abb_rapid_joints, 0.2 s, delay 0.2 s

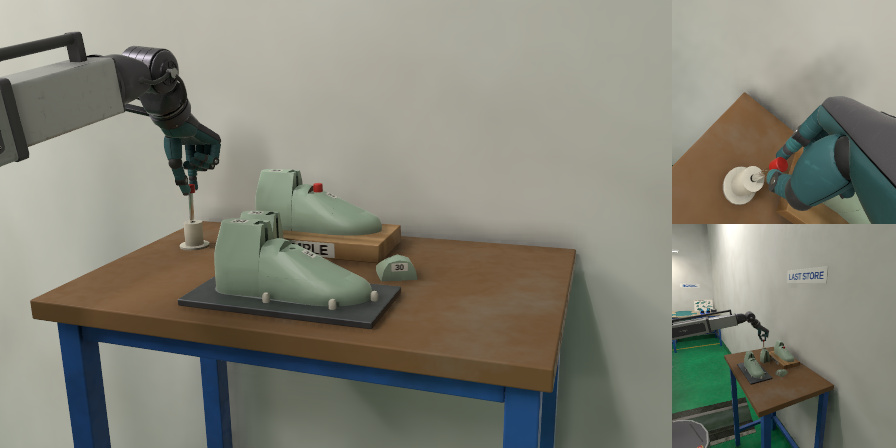R joints 24 98 158 5 -61 -8, 736 -276 109, 0 0 -100, 96 -29 0, 0, tips 15 37 122, 16 63 122, 7 32 77, -8 29 70, -17 30 61. Torso joints 620. Base. Camera -461 -603 360, 96 6 -26, 6 -100 -3
MoveAbsJ [24.2,98.0,157.8,5.2,-61.4,-8.2], vmax, fine, tool0;
g_MoveTo 0.0;
Set_thumb [15.1,36.7,121.9];
Set_index [15.9,62.8,122.3];
Set_middle [6.6,32.5,77.4];
Set_ring [-8.2,29.0,69.9];
Set_little [-16.6,30.2,61.0];
Set_torso [620.3];
Set_base [0.0,0.0,0.0];

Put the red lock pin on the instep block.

MoveAbsJ [24.2,99.1,159.5,5.2,-62.6,-8.1], vmax, fine, tool0;
g_MoveTo 0.4;
Set_thumb [16.0,44.4,119.7];
Set_index [16.5,57.0,121.5];
Set_middle [7.3,33.0,73.3];
Set_ring [-8.1,28.5,65.4];
Set_little [-15.7,30.4,60.8];
Set_base [-0.1,0.1,0.0];
